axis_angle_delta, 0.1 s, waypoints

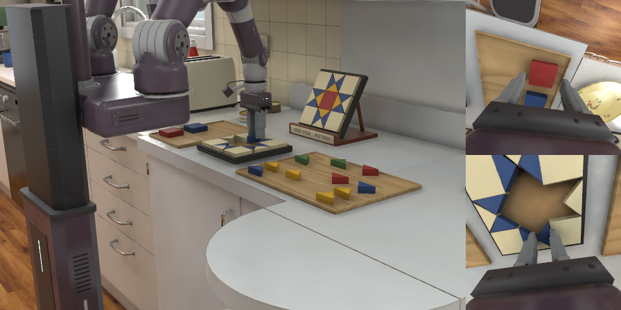R 467 20 45, -1 0 -100, 2 100 0, 27. L 343 311 58, 1 0 -100, -5 100 0, 70. Base. Camera -617 -1460 499, 54 80 -27, 82 -57 -4

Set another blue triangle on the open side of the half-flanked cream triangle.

right position: 0.2 0.1 -0.2; rotation: -0.24 -0.53 -0.81 0.4; gripper: 3.5
left position: 0.0 0.0 0.0; rotation: 0.20 -0.09 -0.98 0.5
base: 0.1 0.0 0.0
